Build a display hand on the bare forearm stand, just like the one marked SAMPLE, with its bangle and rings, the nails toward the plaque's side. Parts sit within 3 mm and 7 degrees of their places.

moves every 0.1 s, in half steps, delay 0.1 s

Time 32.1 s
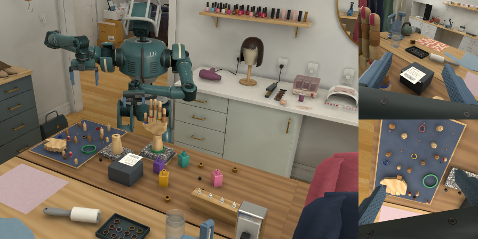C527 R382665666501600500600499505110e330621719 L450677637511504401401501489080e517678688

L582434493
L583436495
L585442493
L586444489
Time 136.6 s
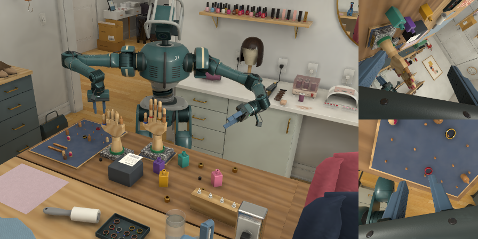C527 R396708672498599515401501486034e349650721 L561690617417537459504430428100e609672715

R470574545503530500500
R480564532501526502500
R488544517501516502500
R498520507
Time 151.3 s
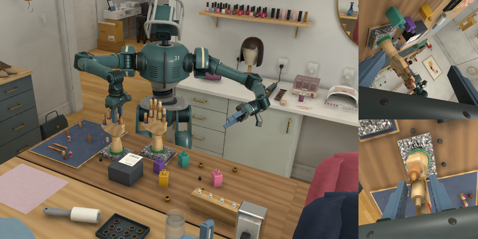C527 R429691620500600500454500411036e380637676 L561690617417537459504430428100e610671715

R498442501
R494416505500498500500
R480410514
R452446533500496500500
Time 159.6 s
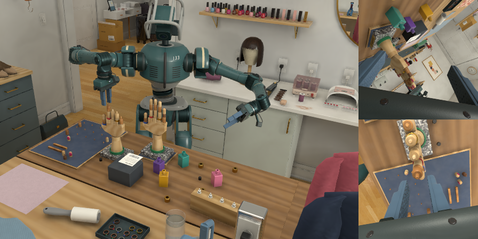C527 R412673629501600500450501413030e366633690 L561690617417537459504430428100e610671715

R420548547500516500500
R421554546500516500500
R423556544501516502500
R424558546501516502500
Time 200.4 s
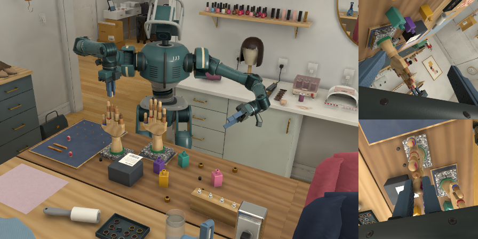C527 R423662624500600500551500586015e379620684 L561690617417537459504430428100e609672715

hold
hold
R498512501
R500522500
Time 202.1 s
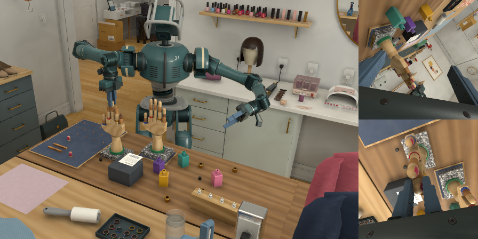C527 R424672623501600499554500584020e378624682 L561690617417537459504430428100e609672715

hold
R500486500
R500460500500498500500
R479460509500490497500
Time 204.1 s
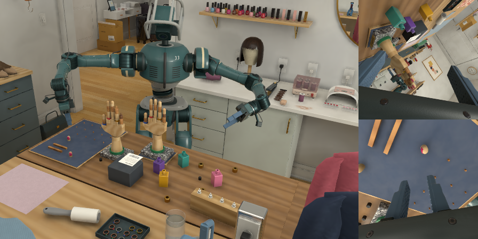C527 R361713648513599507469498595029e349650718 L561690617417537459504430428100e609672715

R469568515499476496500
R483546508500484497500
R494520502499494498500
hold
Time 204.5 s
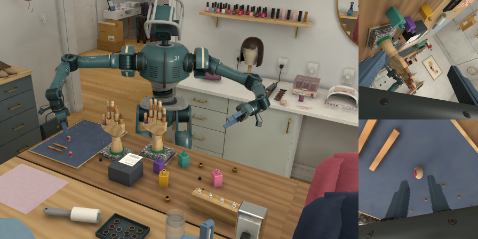C527 R355726650515599508455499589029e349652718 L560690617417537459504430428100e609672715

hold
hold
R504524502
R508546504500498500500
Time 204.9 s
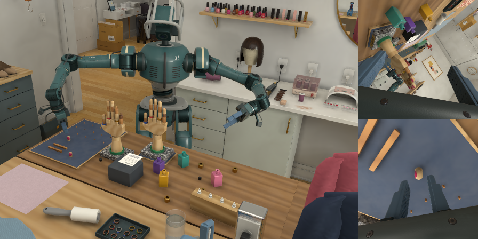C527 R355728651515599507456500590029e349653718 L561690617417537459504430428100e609672715

R509550505
R507542505e501500489
R505532503
R503522500
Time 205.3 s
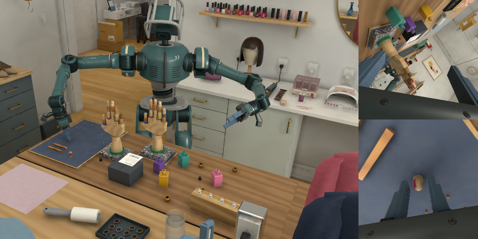C527 R357736652515599508455500589029e350653717 L561690617417537459504430428100e609671715

R501512502
hold
hold
hold
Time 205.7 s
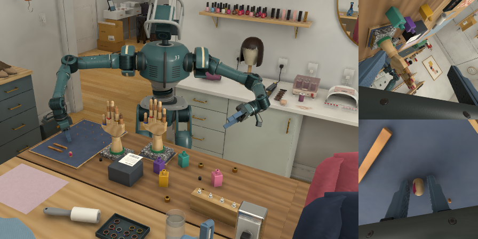C527 R357738652515599508455500589029e350653716 L561690617417537459504430428100e609671715

R500500500500500500471
hold
hold
hold
R502496499
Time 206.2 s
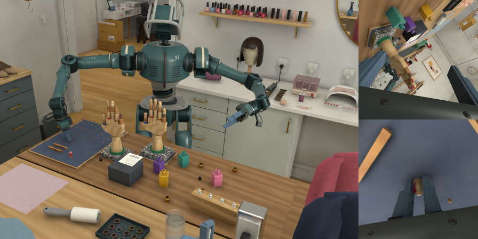C527 R357738652515599508455500589015e350653716 L561690617417537459504430428100e609671715

R503474497499492498500
R509448495497482500500
R522430490494468502500
R539422484493452503500
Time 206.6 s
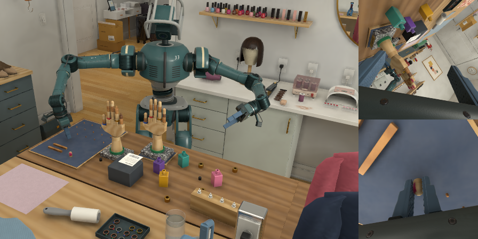C527 R358733651515599507449501586014e349653717 L560690617417537459504430428100e609671715

R548420480493444503500
R552422479494444502500
R554424477494444502500
R555426476495444504500
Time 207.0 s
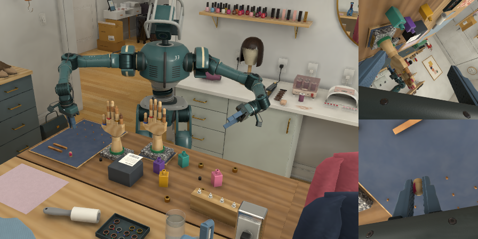C527 R367716647510599507420504560014e350650716 L561690617417537459504430428100e609671715

R558428476495444504500e515470465
R558428476495444504500
R560428475497444503500
R560430475498444504500
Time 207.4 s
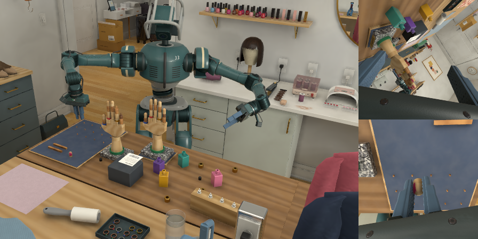C527 R381697641503600505401502516014e354643706 L561690617417537459504430428100e609671715

R561432474498444504500
R562432475498444504500
R564434474500444503500
R564436471501444504500e545458454
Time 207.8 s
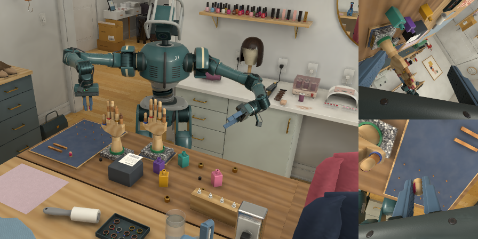C527 R393684635499600505402500478014e359637699 L561690617417537459504430428100e609671715

R567438472501444504500e552454453
R570440472501444504500
R571444471501444504500
R573448469502444506500
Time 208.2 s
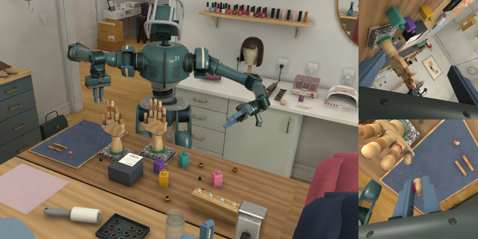C527 R410669628493600504424497436014e373627685 L561690617417537459504430428100e609672715

R576456467504444505500
R580470466504444505500e579464462
R576502467505444506500e575474465
R567530472505446506500
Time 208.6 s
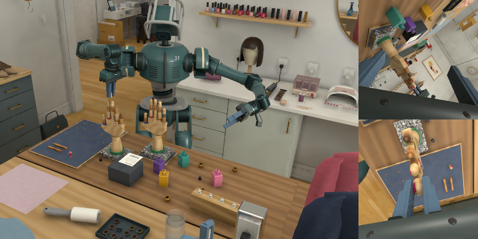C527 R424661621489599503453497412014e386621678 L560690617417538459504430428100e609672715

R542556482505452503500
R518560491505460503500
R503540497501476502500
R501514502500492500500
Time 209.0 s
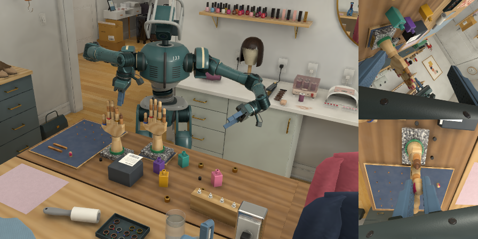C527 R434672617483599502489500401014e394624672 L560690617417538459504430428100e609672715

R500500500
hold
R500502500
R500510500
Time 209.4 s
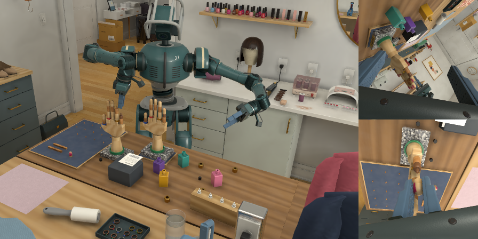C527 R434672617484599501491500400014e393624672 L561690617417537459504430428100e609672715

R500520500
R498526501
R498526501
R500522500
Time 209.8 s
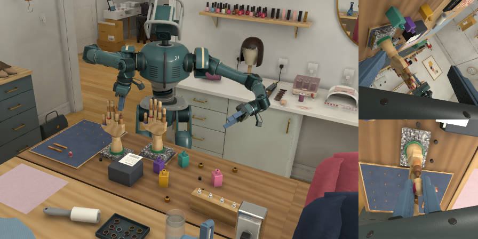C527 R434676617483599501491500400014e392627671 L561690617417537459504430428100e609672715

R502522499
R500520500
R500516500
R500508500
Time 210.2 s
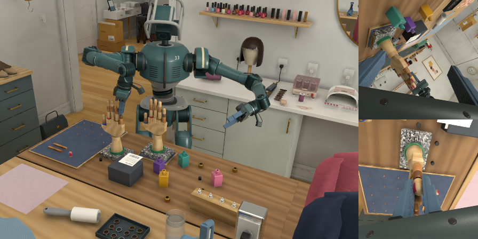C527 R434681617483599502491500400014e392628671 L561690617417537459504430428100e609672715

hold
hold
hold
R500502500500500500515
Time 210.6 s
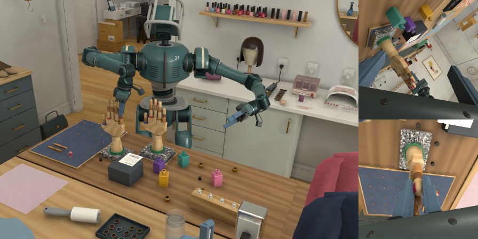C527 R434682617484599501491500400014e392629671 L561690617417537459504430428100e609672715

hold
hold
hold
R500482500
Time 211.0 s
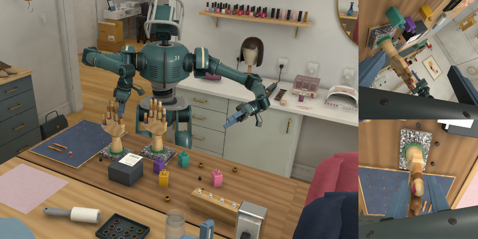C527 R434682617484599501491500400029e392629671 L561690617417537459504430428100e609672715

R500456500500498500500
R494428499502496499500
R482408499502492496500
R456424497502488496500
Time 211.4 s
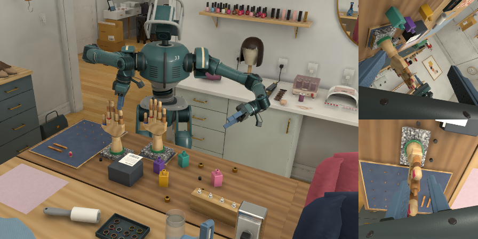C527 R433670617484599502493501400029e393625672 L561690617417537459504430428100e609672715

R423468493502486496500e460494524
R406516491501486494500e443510528
R407548490501486494500e439528526
R416566491502486496500
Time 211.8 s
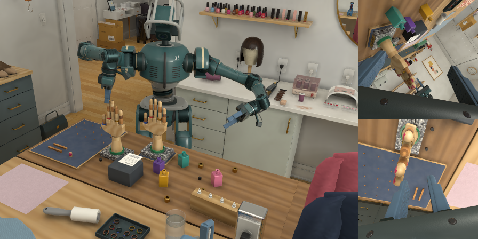C527 R414668616489599501505501400029e382626678 L560690617417537459504430428100e609672715

R421576492502488496500
R424580492501488494500
R425582493501486494500
R428584494499486496500
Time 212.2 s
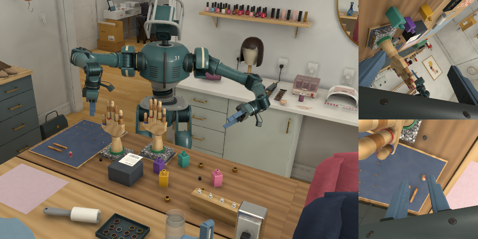C527 R397685614493600501515502401029e372635682 L560690617417537459504430428100e609672715

R433586493499488496500
R435588493501488494500
R435588493501488494500
R438590493499486496500
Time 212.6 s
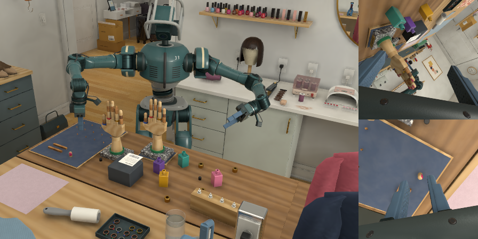C527 R384702613496600501523502403029e368642685 L561690617417537459504430428100e609672715

R441592494499486496500e494532502
R448586496499488496500
R461572496499490496500
R476550496
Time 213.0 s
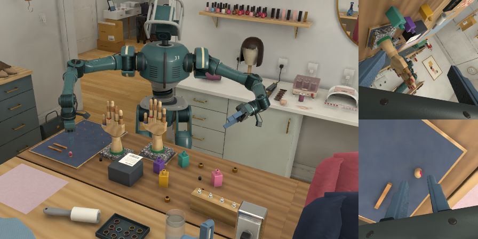C527 R371723613500600500533500406029e366652685 L560690617417537459504430428100e609672715

R490520498
hold
R500498500
hold
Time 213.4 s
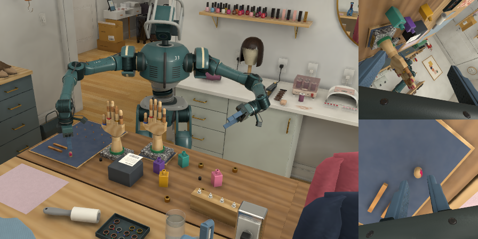C527 R370726612500600500534500406029e367653685 L561690617417537459504430428100e609672715

R500514500
R500536500
R501548502
R502546499
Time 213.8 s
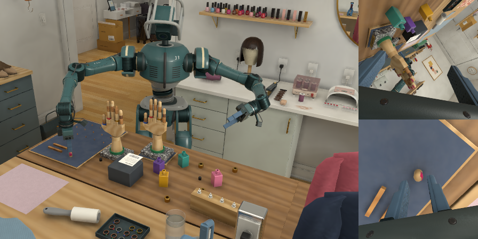C527 R370732612500600500534500406029e367656684 L561690617417537459504430428100e609672715

R500536500
R500526500
R502516499
hold
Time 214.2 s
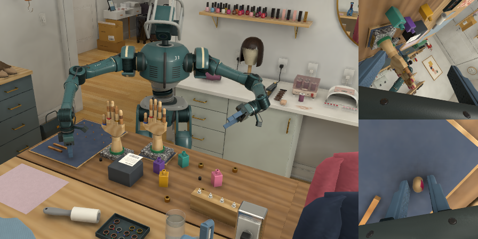C527 R370738612500600500534500406029e368658683 L560690617417537459504430428100e609672715

hold
hold
R498500501500500500471
hold
hold
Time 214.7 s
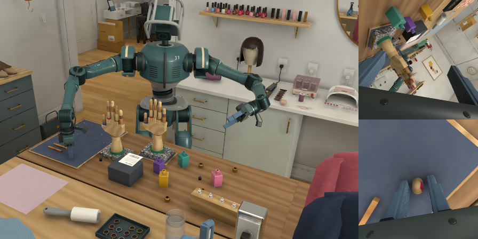C527 R370738612500600500534500406021e369659683 L561690617417537459504430428100e609672715

hold
hold
hold
R500488500500504500500
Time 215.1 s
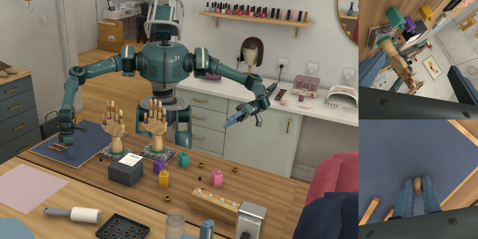C527 R370738612500600500534500406015e369659683 L561690617417537459504430428100e609672715

R500468500500512500500
R503452500500528500500
R506448501500544500500
R507450502500554500500
